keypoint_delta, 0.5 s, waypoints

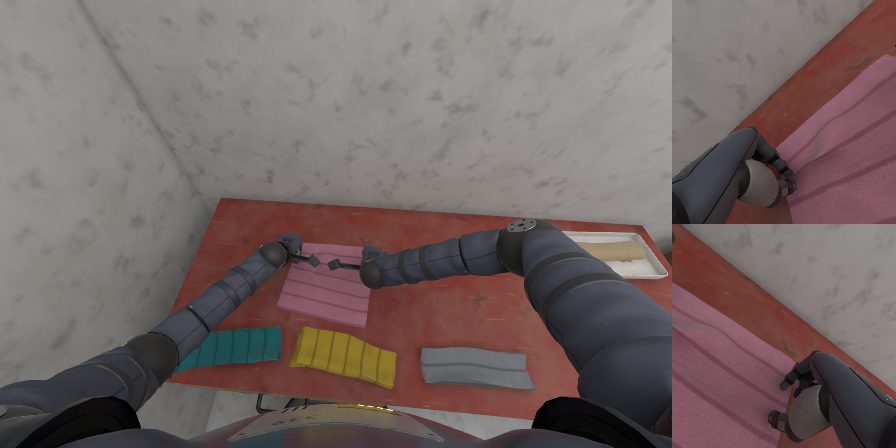R 96 778 384, 1 100 1, 17 -1 98, 18, tips 15 24 125, 15 69 126, 6 45 72, -10 41 62, -22 39 57. L -125 780 428, 0 100 2, -18 2 -98, 0, tips 15 -35 125, 17 -49 125, 7 -45 63, -10 -43 56, -22 -42 51. Base. Head 0 54. Camera 1596, 0 81 58, 100 0 0

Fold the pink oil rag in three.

R500494502499500496500499506t500496500i499504499m500499501r500500503l500500502 L500504500t503474490i505525488m500500500r500500500l500500500 B500500500 E499500
